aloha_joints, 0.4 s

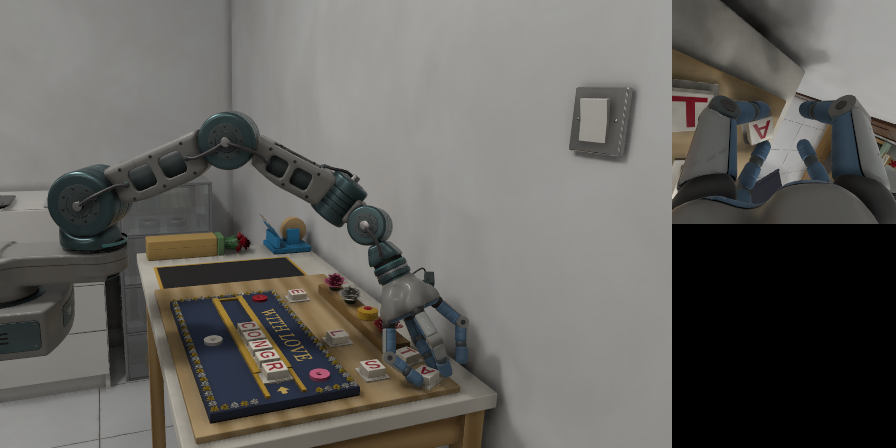R joints 5 14 57 69 23 23 69, 754 -328 50, 30 -49 -82, -30 -86 41, 60, tips 0 -39 158, 40 0 157, 0 40 157, -41 0 157. Torso joints 562. Camera 271 -1071 484, 35 91 -22, 93 -36 3
[0.087, 0.244, 1.002, 1.212, 0.407, 0.402, 1.211, 0.38, 0.000, -0.039, 0.158, 0.040, 0.000, 0.157, 0.000, 0.040, 0.157, -0.041, 0.000, 0.157, 0.562]

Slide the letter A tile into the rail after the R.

[0.082, 0.248, 0.997, 1.230, 0.405, 0.391, 1.217, 0.27, 0.000, -0.030, 0.155, 0.028, 0.000, 0.154, 0.000, 0.028, 0.154, -0.029, 0.000, 0.154, 0.562]
